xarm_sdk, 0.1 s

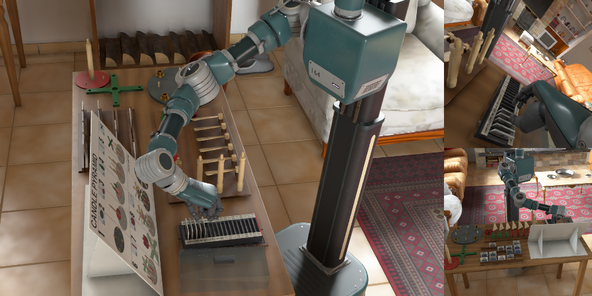R 513 43 86, -7 5 -100, -86 50 9, 18, tips 14 29 124, 23 63 126, 6 62 125, -10 42 58, -22 40 53. Base. Camera 1134 878 1155, -48 -61 -63, -81 59 5
arm.set_servo_cartesian([512.9, 42.7, 85.8, 174.7, 0.6, -119.9])
arm.set_gripper_position(161)
arm.move_thumb(14.4, 29.4, 124.3)
arm.move_index(23.4, 62.8, 125.9)
arm.move_middle(5.8, 62.4, 125.4)
arm.move_ring(-10.0, 42.1, 58.1)
arm.move_little(-21.7, 40.1, 53.4)
base.move(0.0, 0.0, 0.0)

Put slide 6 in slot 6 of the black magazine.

arm.set_servo_cartesian([512.9, 29.2, 126.3, 174.6, 0.6, -124.4])
arm.set_gripper_position(189)
arm.move_thumb(15.4, 28.4, 124.3)
arm.move_index(23.2, 65.4, 126.0)
arm.move_middle(5.8, 64.0, 125.5)
arm.move_ring(-10.0, 41.1, 62.1)
arm.move_little(-21.7, 39.1, 56.4)
base.move(0.0, -0.1, 0.0)
